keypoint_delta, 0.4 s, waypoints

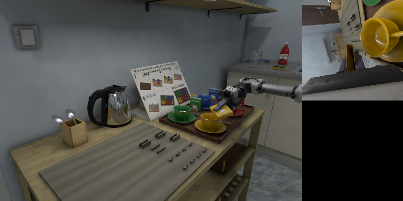R 287 338 794, -77 39 -51, 25 92 31, 16. Base. Camera 461, 0 34 94, 100 1 0

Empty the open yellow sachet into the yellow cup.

R500506499493502511502493490 B500500500
